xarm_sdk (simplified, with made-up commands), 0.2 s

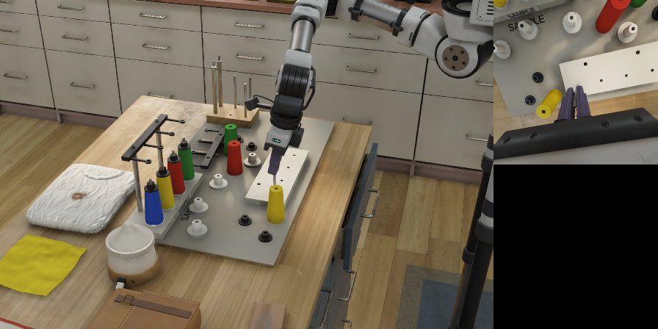R 603 282 98, 18 0 -98, 3 -100 1, 6. Base. Camera 234 1516 897, 28 -80 -52, -95 -33 -1
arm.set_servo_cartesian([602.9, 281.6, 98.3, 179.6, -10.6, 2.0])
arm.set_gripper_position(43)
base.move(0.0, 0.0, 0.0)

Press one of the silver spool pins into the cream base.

arm.set_servo_cartesian([602.5, 280.7, 63.4, 179.9, -9.8, 1.9])
arm.set_gripper_position(2)
base.move(0.0, 0.1, 0.0)
